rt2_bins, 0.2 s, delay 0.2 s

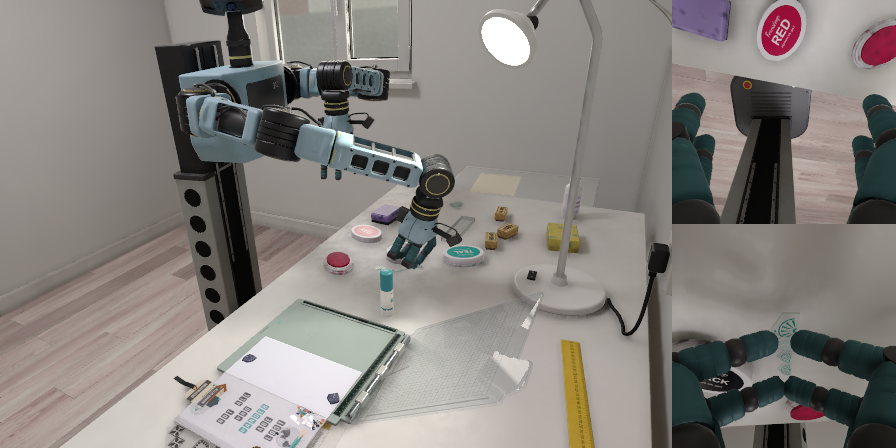R 553 -245 35, -26 9 -96, -32 -95 0, 7, tips 19 -11 110, 19 12 110, -19 7 108, -19 -7 108. L 341 -69 194, 0 0 -100, 0 -100 0, 112, tips 19 66 131, 19 -66 131, -19 -66 131, -19 66 131. Camera 740 -1108 535, -34 84 -41, 94 35 -6

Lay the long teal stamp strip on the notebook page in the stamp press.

0 127 128 133 128 128 128 255 128 128 128 128 128 128 128 128 128 128 128 128 128 128 128 128 128 128 0 128 128 128 128 128 128 128 128 128 128 128 128
